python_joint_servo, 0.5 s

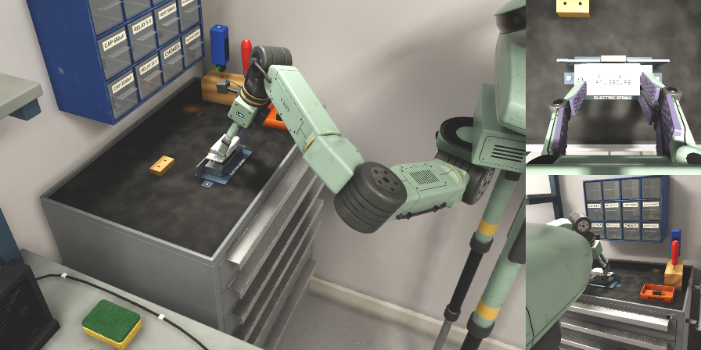R joints -67 108 68 107 82 86 -40, 752 58 80, 41 -4 -91, -9 -100 0, 71. Torso joints 619. Base. Camera 347 948 734, 27 -74 -61, -94 -34 0
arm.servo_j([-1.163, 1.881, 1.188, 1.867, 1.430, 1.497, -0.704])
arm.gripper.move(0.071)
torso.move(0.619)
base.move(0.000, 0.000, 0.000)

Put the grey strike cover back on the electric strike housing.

arm.servo_j([-1.158, 1.875, 1.198, 1.866, 1.444, 1.486, -0.704])
arm.gripper.move(0.062)
